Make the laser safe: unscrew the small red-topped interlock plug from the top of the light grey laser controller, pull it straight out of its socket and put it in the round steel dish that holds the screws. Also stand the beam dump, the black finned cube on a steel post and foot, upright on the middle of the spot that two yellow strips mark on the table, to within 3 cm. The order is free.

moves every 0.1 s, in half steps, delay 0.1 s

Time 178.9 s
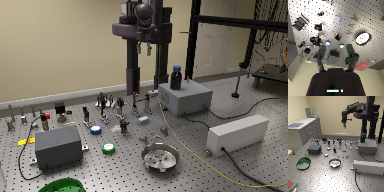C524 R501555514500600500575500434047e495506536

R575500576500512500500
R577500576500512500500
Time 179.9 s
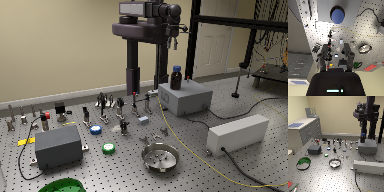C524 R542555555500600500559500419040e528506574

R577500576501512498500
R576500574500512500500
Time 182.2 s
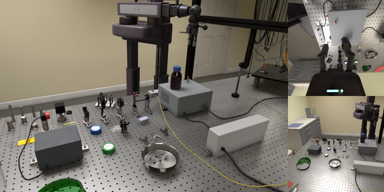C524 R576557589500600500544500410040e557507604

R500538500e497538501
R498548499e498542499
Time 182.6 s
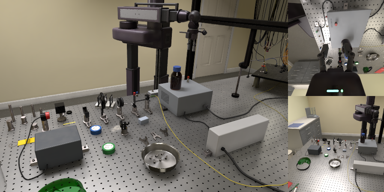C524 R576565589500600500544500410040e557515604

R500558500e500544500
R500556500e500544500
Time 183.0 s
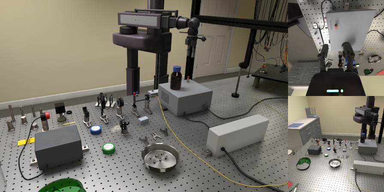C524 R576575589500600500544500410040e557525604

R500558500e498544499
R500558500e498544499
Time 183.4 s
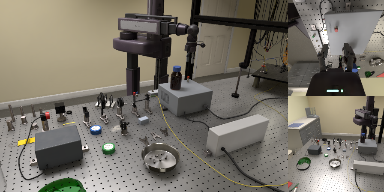C524 R576585589500600500544500410040e557535604

R500556500e498544499
R500558500e500544500
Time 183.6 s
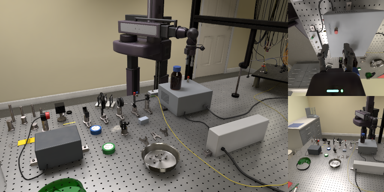C524 R576590589500600500544500410040e557540604

R500558500e498544499
R500558500e498544499
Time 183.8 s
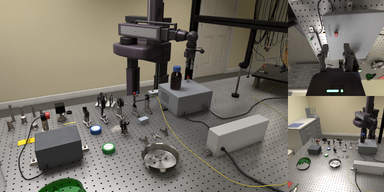C524 R576595589500600500544500410040e557545604

R500556500e498544499
R500556500e498544499
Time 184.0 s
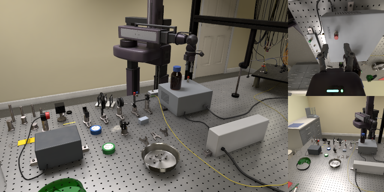C524 R576600589500600500544500410040e557550604

R500558500e498544499
R498556499e498544499
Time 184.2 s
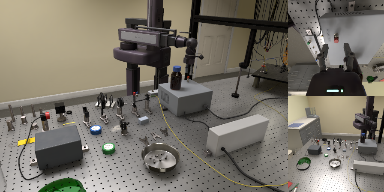C524 R576605589500600500544500410040e557555604

R498550499e498544499
R500540500e498540499
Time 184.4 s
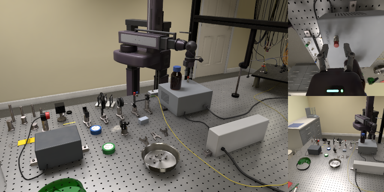C524 R576610589500600500544500410040e557560604

R500524500e500524500
R500508500e500508500
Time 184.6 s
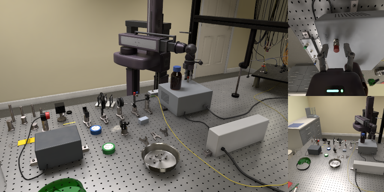C524 R576614589500600500544500410040e557565604

hold
hold
R503500499
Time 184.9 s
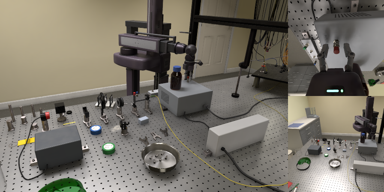C524 R576615589500600500544500410040e557566604

R503500499500500500460
R503500499
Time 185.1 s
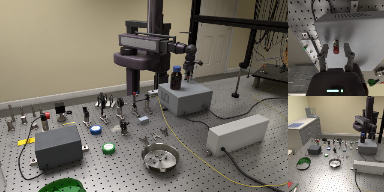C524 R576615589500600500544500410039e557566604

hold
hold
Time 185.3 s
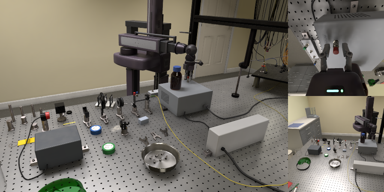C524 R576615589500600500544500410026e557566604

hold
hold
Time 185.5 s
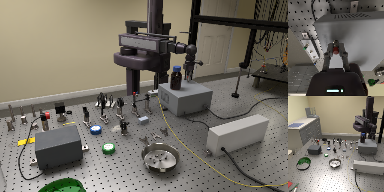C524 R576615589500600500544500410014e557566604

R498500499501494498500
R498500499500460500500
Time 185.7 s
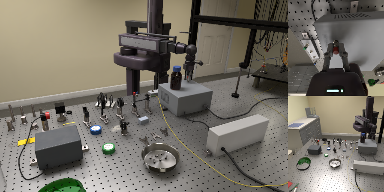C524 R576615589500600500544500410013e557566604

R498500499500424500500
R498500499500406500500
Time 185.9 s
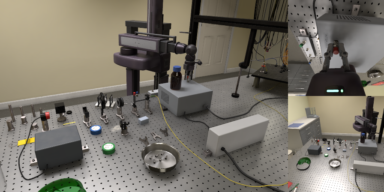C524 R576614589500600500560500420013e557566604

R500500500500402500500
R500500500500402500500
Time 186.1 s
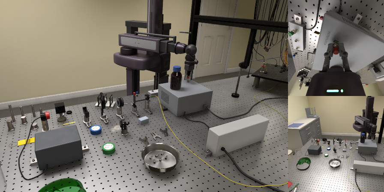C524 R576614589501600501584500446013e557566604

R500500500500402500500
R500502500500400500500
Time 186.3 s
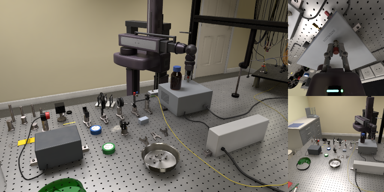C524 R576614589501600501598499480013e557566604

R498502499500400500500
R498502499499402502500
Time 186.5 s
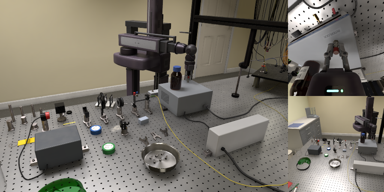C524 R576614589501600501599499516014e557566604

R501500498499402502500
R501500498500402500500
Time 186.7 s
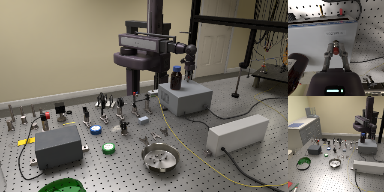C524 R576614589500600500587500550013e557566604

R500500500500422500500
R500500500500462500500
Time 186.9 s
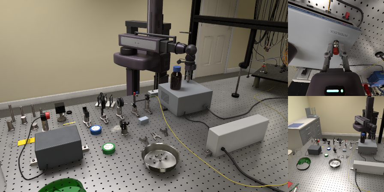C524 R576614589501600501565499576013e557566604

hold
R500500500500498500500
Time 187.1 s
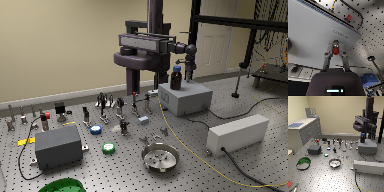C524 R576614589500600501557499582013e557566604

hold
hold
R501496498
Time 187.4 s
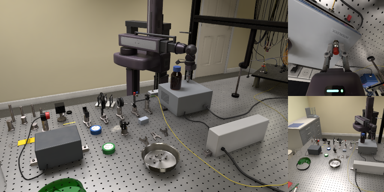C524 R576614589501600500557499582013e557566604

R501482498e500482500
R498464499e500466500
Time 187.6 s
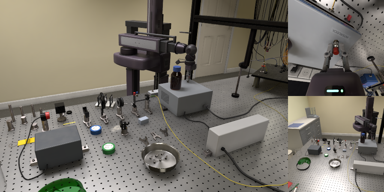C524 R576614589500600501557499582013e557565604

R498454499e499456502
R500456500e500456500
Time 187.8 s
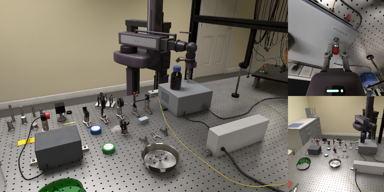C524 R576609589500600500557499582014e557562604

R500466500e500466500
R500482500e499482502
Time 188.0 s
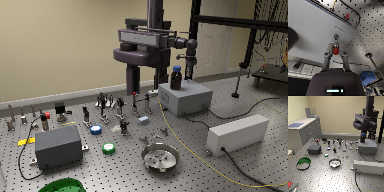C524 R576605589500600500557499582015e557557604

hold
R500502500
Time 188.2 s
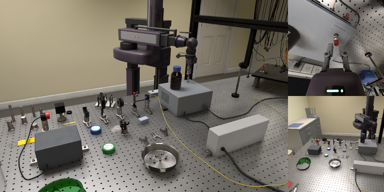C524 R576603589500600500557499582014e557555604

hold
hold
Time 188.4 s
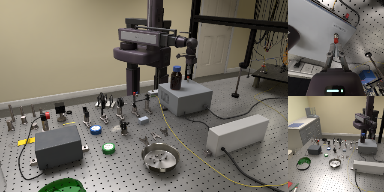C524 R576604589500600500557499582000e557555604

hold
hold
